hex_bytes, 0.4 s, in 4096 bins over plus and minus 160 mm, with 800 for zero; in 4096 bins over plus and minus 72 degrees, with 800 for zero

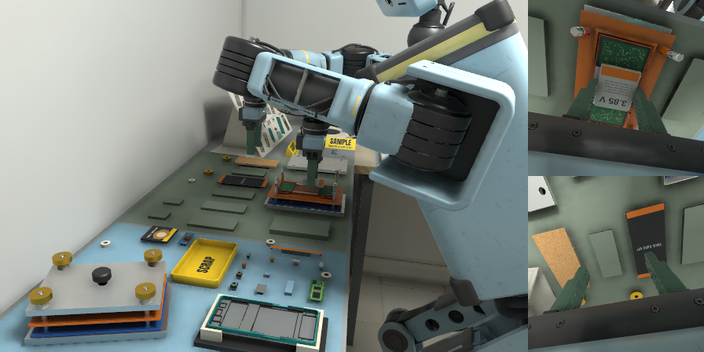R -17 365 1234, 0 100 0, -20 0 -98, 76. L 137 389 1046, 1 100 0, -21 0 -98, 49. Base. Camera 1221, 1 35 94, 100 -3 0

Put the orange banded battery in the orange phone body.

8008008008008008004E07697FE8938008008009A8800800800
